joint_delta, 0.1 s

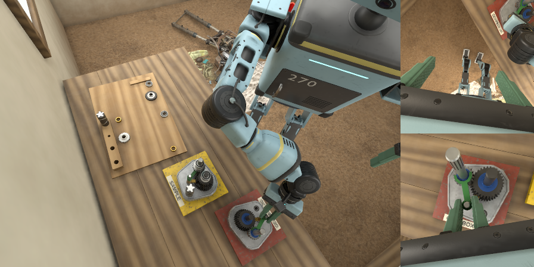R joints 104 8 -108 90 -126 78 107, 534 -11 872, 48 -13 -87, -26 -97 0, 17. L joints 120 40 -67 113 110 -114 79, 394 177 1181, 0 0 -100, 0 -100 0, 110. Torso joints 460. Base. Camera 724 -252 1624, -47 -9 -88, -34 93 9

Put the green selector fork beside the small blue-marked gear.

R494498497495494497503483 B500500500
